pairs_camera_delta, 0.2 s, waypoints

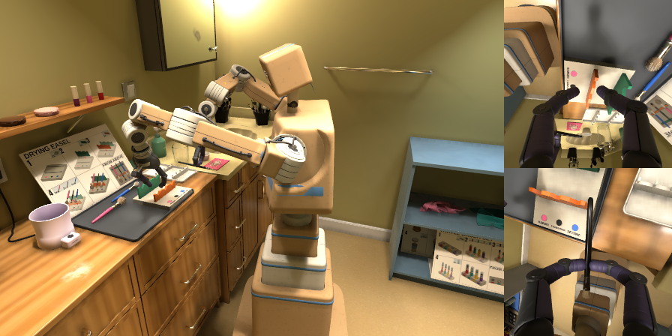R -222 -4 1327, -20 96 19, 12 -16 98, 3, tips 0 -10 130, 0 10 130. L -352 58 1187, 7 72 69, -99 -6 15, 26, tips 0 22 146, 0 -21 147. Base. Camera 640, -1 -91 -41

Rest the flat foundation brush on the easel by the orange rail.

R: position x=+2 y=-1 z=+2 rotation rx=-0.1 ry=+0.0 rz=+0.1 grip=-3 thumb thumb_x=+0 thumb_y=+8 thumb_z=-5 index index_x=+0 index_y=-13 index_z=-10 | L: position x=+2 y=-2 z=+2 rotation rx=-0.1 ry=+0.0 rz=+0.1 grip=-1 thumb thumb_x=+0 thumb_y=+0 thumb_z=+0 index index_x=+0 index_y=+0 index_z=+0 | base forward=+7 left=+11 turn_left=-0.7
